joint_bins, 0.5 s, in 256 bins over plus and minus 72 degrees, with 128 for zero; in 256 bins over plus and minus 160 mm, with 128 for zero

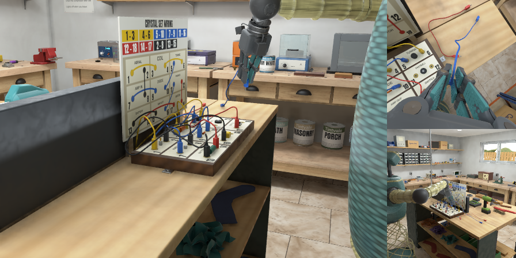R joints 129 70 61 126 -97 -87 86, 636 -384 1059, 32 -20 -93, -53 -85 0, 11. Torso joints 604. Base. Camera 52 684 1219, 57 -77 -27, -80 -60 2

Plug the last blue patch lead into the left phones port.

124 118 134 127 134 142 99 5 128 128 128 128
